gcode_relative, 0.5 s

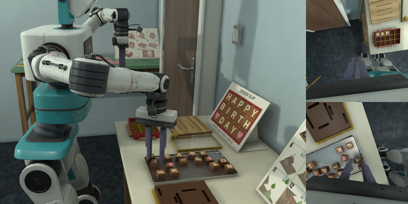R 395 -264 46, 0 0 -100, -93 37 0, 33. L 260 260 218, 0 0 -100, 16 -99 0, 14. Base. Camera 335 -1200 562, 5 94 -33, 100 -5 2

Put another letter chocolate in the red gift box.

T1 G91 G1 X-0.7 Y-0.5 Z-12.6 A0.0 B0.0 C0.3 S33.3
